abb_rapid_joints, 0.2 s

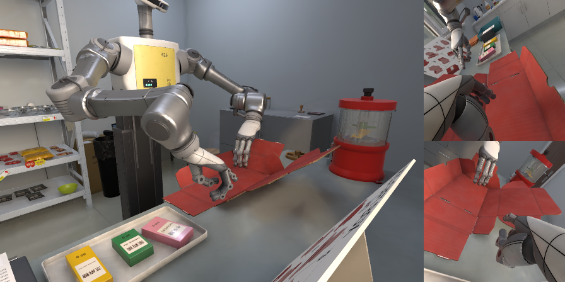R joints 52 43 -41 68 91 -73 -55, 729 -275 880, -2 -4 -100, 22 97 -5, 4, tips 29 90 95, 29 155 104, 5 66 117, -14 60 117. L joints 45 40 -56 107 62 -58 -4, 600 49 872, 0 -1 -100, -34 94 -1, 98, tips 9 6 134, 25 -109 136, 7 -108 135, -12 -107 131. Torso joints 765. Base. Camera 1114 -642 1165, -68 69 -25, 71 70 0
T_ROB_R: MoveAbsJ [52.4,43.2,-41.3,67.9,91.1,-72.8,-55.4], vmax, fine, tool0;
T_ROB_R: g_MoveTo 3.8;
T_ROB_R: Set_thumb [28.7,90.5,94.6];
T_ROB_R: Set_index [28.9,154.9,104.4];
T_ROB_R: Set_middle [4.7,66.1,116.5];
T_ROB_R: Set_ring [-13.6,59.8,116.9];
T_ROB_L: MoveAbsJ [45.3,39.5,-55.6,107.2,62.3,-58.1,-4.1], vmax, fine, tool0;
T_ROB_L: g_MoveTo 97.9;
T_ROB_L: Set_thumb [9.3,5.9,134.0];
T_ROB_L: Set_index [25.3,-108.7,135.5];
T_ROB_L: Set_middle [6.5,-107.5,135.3];
T_ROB_L: Set_ring [-11.8,-107.1,131.4];
Set_torso [765.3];
Set_base [0.0,0.0,0.0];

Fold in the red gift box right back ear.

T_ROB_R: MoveAbsJ [52.8,41.7,-41.8,64.0,89.8,-71.7,-56.8], vmax, fine, tool0;
T_ROB_R: g_MoveTo 0.0;
T_ROB_R: Set_thumb [28.5,90.1,93.9];
T_ROB_R: Set_index [28.8,154.9,104.5];
T_ROB_R: Set_middle [5.7,57.1,109.5];
T_ROB_R: Set_ring [-12.6,50.8,109.9];
T_ROB_L: MoveAbsJ [43.7,36.6,-57.5,102.4,60.9,-54.8,-7.8], vmax, fine, tool0;
T_ROB_L: g_MoveTo 98.7;
T_ROB_L: Set_thumb [9.0,6.4,134.1];
T_ROB_L: Set_index [25.3,-108.8,135.6];
T_ROB_L: Set_middle [6.6,-108.6,135.2];
T_ROB_L: Set_ring [-11.8,-109.5,131.4];
